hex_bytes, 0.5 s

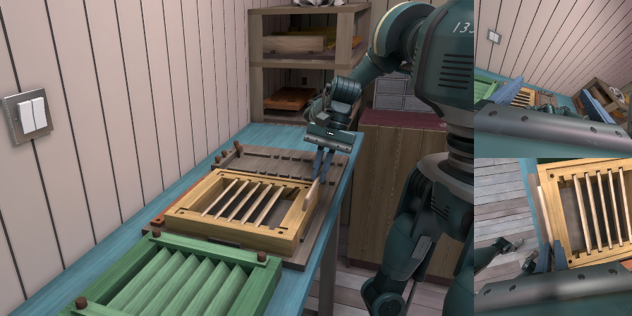R 180 404 849, -29 93 -22, -90 -19 39, 8. L 280 -45 699, -75 18 63, 55 -35 76, 110. Base. Camera 529, -1 38 92, 100 4 0

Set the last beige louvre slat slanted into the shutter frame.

9708E58EE3B87FC695FFF800800800800800800000800800800
